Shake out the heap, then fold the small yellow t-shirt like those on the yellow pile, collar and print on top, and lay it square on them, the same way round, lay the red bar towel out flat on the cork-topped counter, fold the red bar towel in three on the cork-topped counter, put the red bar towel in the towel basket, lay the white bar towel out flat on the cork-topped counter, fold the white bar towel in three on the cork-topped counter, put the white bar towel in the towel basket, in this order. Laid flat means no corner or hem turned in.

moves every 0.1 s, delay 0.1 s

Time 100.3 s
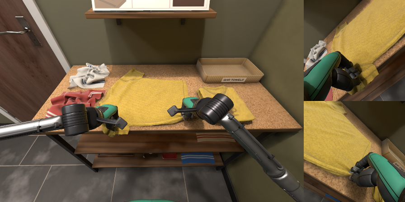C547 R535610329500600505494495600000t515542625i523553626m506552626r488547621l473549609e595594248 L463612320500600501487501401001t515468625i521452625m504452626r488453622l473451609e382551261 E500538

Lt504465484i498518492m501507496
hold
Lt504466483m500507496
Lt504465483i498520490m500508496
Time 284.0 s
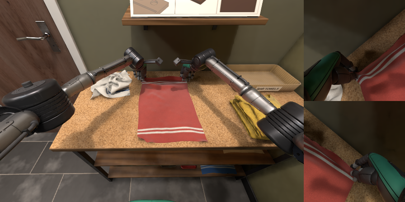C547 R545611394499600504492496600000t518555622i527560627m505542622r487546622l473549609e581566290 L490611396501600504493504400000t512454625i522448626m501449627r488453622l472451610e441555298 E500538

R498498504505500500500t497476502i493508499m499520503r499519501l499521501 L502499502505500500500t503514500i499487499m500484499r499480501l499480501
R499499504505500500500t498471503i494513499m500523503r500518500l500521500 L501499504505501500500t503520500i499481499m500481499r499479500l500479500
R500500506505500500500t499469503i496512499m500522503r501511499 L500499506505500500500t502528500i499481499m501482499r501487499l501486499
R499499508505500500500t499481500i498507499m500515501r501508499l501507499 L500499507505500500500t500517500i500490500m501491500r501493499l502494499
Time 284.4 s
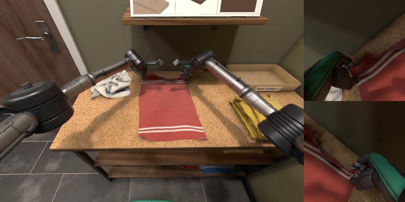C547 R544611396499599511493489599018t516533624i522569626m504563625r487565622l471570610e582567289 L490611397501599511493511401020t515468624i521433625m503433625r486432622l471430610e440556298 E500538

R500499510505500500500t499492500i499501500m500507501r500506499 L500498509505500500500t500507500m500498500l501497499
R500499512505500501500t500498500 L500498510505500500500i500501500
R500498513506500501500r500502500 L501498511505500500500t500499500m500501500
R499498514506500500500t500501500 L501498512506500499500
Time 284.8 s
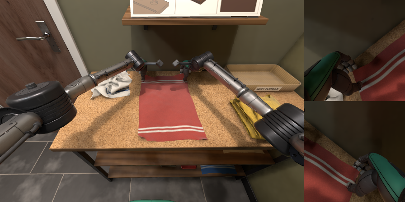C547 R544610401498598518493482598036t515521624i520572626m504572626r487572621l472574609e580567290 L490610402501598518493518402037t515479624i521428625m504428625r487428621l472426609e442556298 E500538

R499498513505500500500 L500498513506500499500
R500498512505500500500 L500498511505500500500
R500498510505500500500 L500498509505500500500
R501498508505500500500 L500497506505500500500
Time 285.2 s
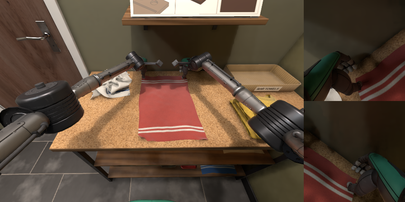C547 R544609407498597525493475596035t515522624i521572626m504572626r487572622l472574609e576566291 L490609407502597525494526404036t515479624i521428625m504428625r487428621l472426609e446556298 E500538

R500496505505500501500 L499496504505500500500
R500493503505500501500 L500493502505500499500
R500488500 L500489500
R500483498 L500483498501500500500e488492502
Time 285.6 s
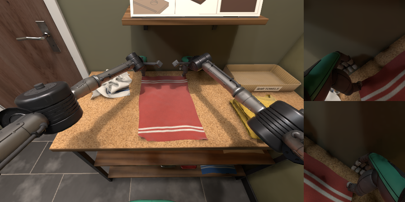C547 R544606409497595532493468594035t515522624i521572626m504572626r487572622l472574609e576566291 L490606409502595532494532406036t515479624i521428625m504428625r487428621l472426609e444556298 E500538

R502477494 L498477494e482489502
R503474489 L497474489
R505473482e525497491 L495473482
R506477478500500500500 L494478478
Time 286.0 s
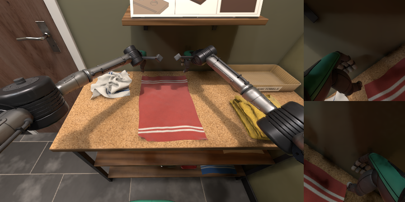C547 R545597406497595532493467594035t515522624i521572626m504572626r487572622l472574609e581565290 L489597406502594533494533406036t515479624i521428625m504428625r487428621l472426609e438553298 E500538

R505486485 L496487485
hold
L500501499
R500501500
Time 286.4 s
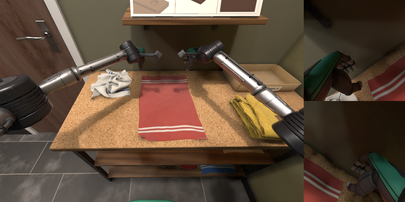C547 R546592401497595532493467594035t515522624i521572626m504572626r487572622l472574609e588565287 L488592401502594533494533406036t515479624i521428625m504428625r487428621l472426609e429552297 E500538

hold
hold
L500499500 B493497500
B481493500
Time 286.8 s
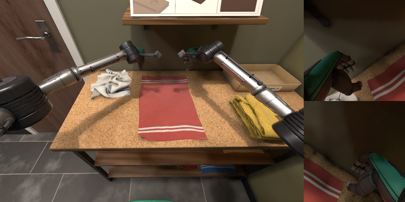C547 R547592401497595532493468594035t515522624i521572626m504572626r487572622l472574609e588565287 L488593400502595533494533406036t515479624i521428625m504428625r487428621l472426609e429552297 E500538

B468488500
B458484500
B449481500
B445480500
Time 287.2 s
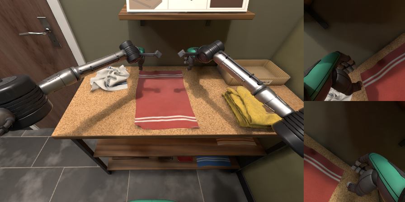C547 R546592401497595532493468594035t515522624i521572626m504572626r487572622l472574609e588565286 L488592401502595533494533406036t515479624i521428625m504428625r487428621l472426609e429551297 E500538

B445479501
B448480501
B453483500
B462486500
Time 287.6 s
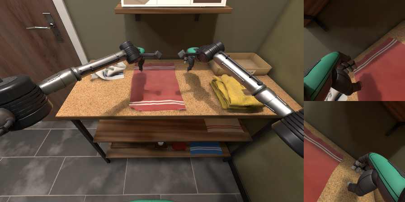C547 R546592401497595533493467594035t515522624i521572626m504572626r487572622l472574609e588565287 L488592401502594533494533406036t515479624i521428625m504428625r487428621l472426609e428552298 E500538

B474490500
B488496500
hold
hold
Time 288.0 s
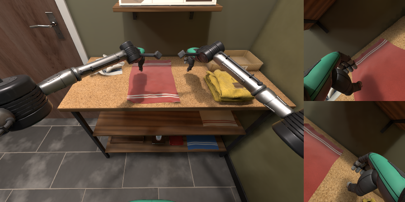C547 R546592401497594533493467594035t515522624i521572626m504572626r487572622l472574609e588565287 L488592401502594533494533406036t515479624i521428625m504428625r487428621l472426609e429552298 E500538

hold
hold
hold
hold
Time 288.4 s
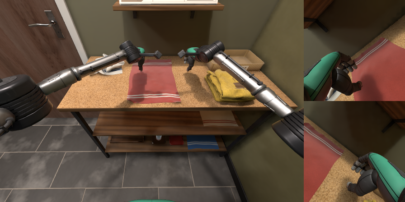C547 R546592401497595532493467594035t515522624i521572626m504572626r487572622l472574609e588565287 L488592401502594533494533406036t515479624i521428625m504428625r487428621l472426609e429552298 E500538

hold
hold
hold
R498499491t500499500i500502500m500501500r500501500l501502500 L498499491t500502500i500498500m500498500r500497500l500497500
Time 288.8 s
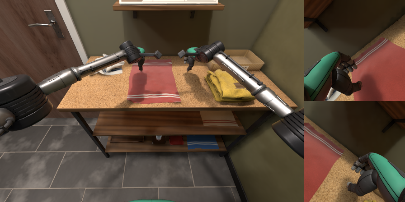C547 R546593401497595532493468594035t515522624i521572626m504572626r487572622l472574609e588565286 L488593401502595533494533406036t515479624i521428625m504428625r487428621l472426609e429552297 E500538

R494499483t500493500i500507500m500507500r500507500l501507500 L495500482t500507500i500492500m500492500r500492500l500492500
R491500475501500500500t500487500i500512499m500512499r500513500l501511500 L493501475t500513500i500487500m500487500r500487500l500487500
R490501470t500483500i500516499m500516499r500514500l500514499 L492501470501500500500t500516500i500484500m500484500r500485500l501487500
R490503468i500512500m500512500r500512500l500511499 L491502468r500489500
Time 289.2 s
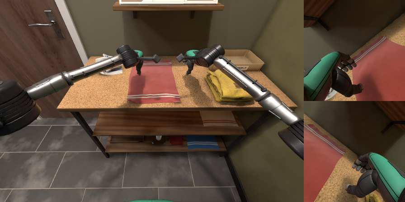C547 R543593391497594533493466594059t515510624i521584625m504584625r487584622l473586609e594569281 L485593391502594534494534406061t515491624i521415625m504415625r487415622l472412609e419554293 E500538

R489503469500500500500 L491504468r500494500e473502487
R489504470l500502499 L491504469l500497499e475500487
R490505470500500499500 L491505470
R491505470 L491506470
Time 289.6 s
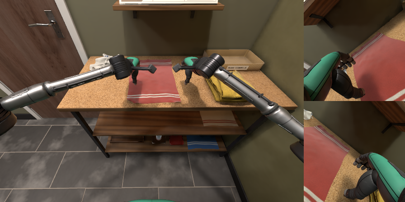C547 R539594377498594534493466594072t515503624i521591626m504591626r487591622l473590609e599572275 L481594377502594534494534406073t515497624i521409625m504410625r487409622l473408608e408555288 E500538

R491506471500500500500 L491506471500500500500
R491507472e508503488 L491507472
R491509472e507503489 L492510473
R492513473e506505489 L492514474
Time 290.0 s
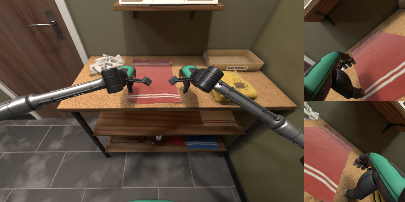C547 R535598365497594535493465593072t515503624i521590626m504591626r487591622l473589609e602574269 L477598365502594535494535407073t515497624i521409625m504410625r487409622l473407608e400557281 E500538

R492518474 L492517475
R492519475 L492519476
R492521476 L492521477
R494518480 L493519481499501500500e491502489
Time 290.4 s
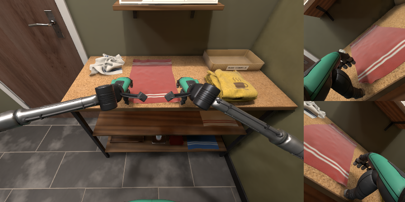C547 R531606354497594534493466594072t515503624i521590626m504591626r487591622l473589609e604578263 L473606354502594535494535406073t515497624i521409625m504410625r487409622l473407608e395560275 E500538

R496513486 L496513487
R499507493 L498506494
hold
R500500500 L500500500
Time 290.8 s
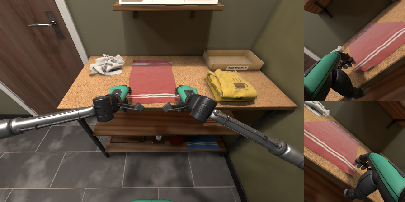C547 R530610350497594534493466594072t515503624i521590626m504591626r487591622l473589609e604579261 L472610351502594534493534406073t515497624i521409625m504410625r487409622l473407608e393560273 E500538

hold
R499500500 L500501500
R499503500 L505506500
R499507500 L509511500
R499509498 L508512498
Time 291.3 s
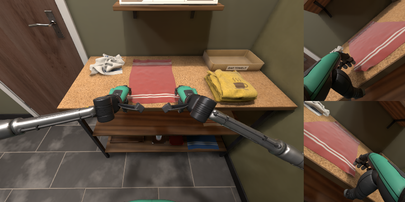C547 R530611350497594534493466594072t515503624i521590626m504591626r487591622l473589609e604580261 L474612351502594534493534406073t515497624i521409625m504410625r487409622l473407608e395562274 E500538

R499508496 L504509496
R499506495 L501505493
R499504494 L499502490
R500503494 L498501489
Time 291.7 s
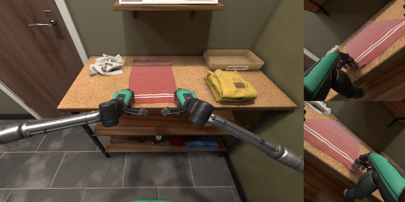C547 R530614349497594534493466594072t515503624i521590626m504591626r487591622l473589609e604581260 L475615349502594534494534406073t515497624i521409625m504410625r487409622l473407608e396563274 E500538

R500503494 L498501490
R500503495 L498501491
R500502496 L498501492
R500501497 L499501494
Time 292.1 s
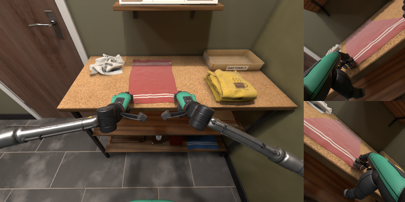C547 R530615346497594534493466594072t515503624i521590626m504591626r487591622l473589609e605581258 L474615345502594534494534406073t515497624i521409625m504410625r487409622l473407608e394563271 E500538

R500502498 L499502497
R500502499
hold
hold
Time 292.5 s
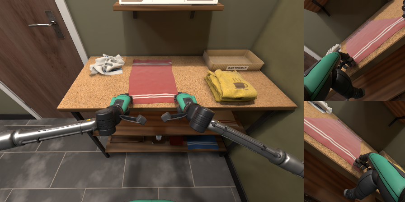C547 R530616345497594534493466594073t515503624i521591626m504591625r487591622l473589609e605581258 L474616343502594534493535406074t515497624i521409625m504408625r487409622l473407608e393564271 E500538

R500500500
R500496500i501500500 L500496500
R500490500 L500491501e499494503
R499484503 L502484504e500492505
R498482505 L503481505e501493505
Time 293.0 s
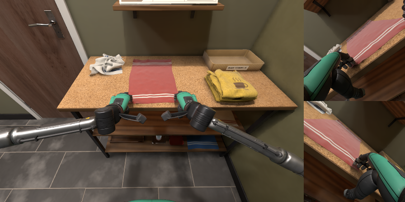C547 R530613345497594534493466594073t515503624i521591626m504591625r487591622l473589609e605581258 L474613344502594534494534406073t515497624i521409625m504409625r487409622l473407608e393563271 E500538

R498487504 L502487504e501495503
hold
Ri499500500 L500499500
hold
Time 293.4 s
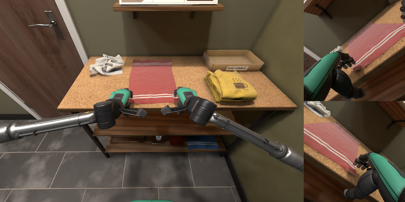C547 R529609347497594534493466594073t515503624i521591626m504591625r487591622l473589609e604580260 L475609345502594534493534406073t515497624i521409625m504409625r487409622l473407608e393561272 E500538

hold
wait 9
R500500502501501499500t500502500i500498500m500498500r500498500l499502500 L501500503502500500500t500497500i500503500m500503500r500503500l500503501
R499501505503501500500t500505500i500499500m500499500 L501501506503499500500t500494500m500501500
R498503507504501500500t500512500i500495500m500497499 L501503508503499500500t500485500i500507500m500503500
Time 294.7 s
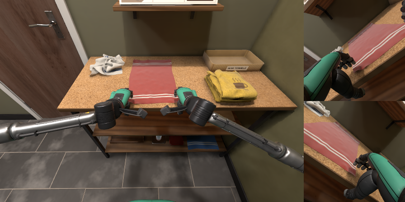C547 R529609348498593536494464593070t515505624i521590626m504590626r487590622l473590609e604580260 L475610346502593536494536407069t515495624i521411625m504411625r487411622l473409609e394561273 E500538

R499505508504500500500t500501500i500499500m500499500 L502504509504499500500t500499500i500501500
R499505508504500500500t500497500 L502505508504499499500
R499506506504501500500 L502506507504500499500
R499506504 L501506505
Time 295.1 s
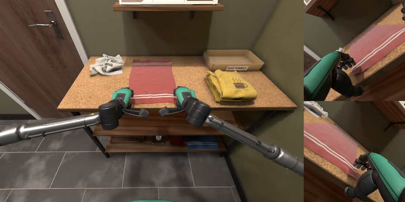C547 R528612351498591541495459591067t515506624i521588626m504589625r487589622l472591609e602582260 L476612350502591541495541409065t515493624i521413625m504413625r487412622l473410609e396564273 E500538

R500507502e500500501 L500507502501500500500
R500508501 L500508501
R500508500 L500509500
R500507500 L500507500
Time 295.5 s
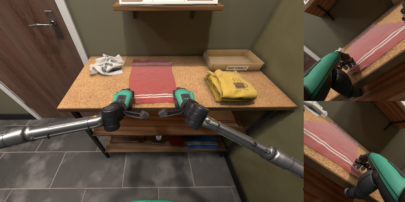C547 R528615352498591542495458591068t515506624i521588626m504589625r487589622l472591609e602582260 L476615351502591542495542409066t515493624i521413625m504413625r487412622l473410609e396565273 E500538

R500506500501500500500 L500505499
L500503499
hold
hold
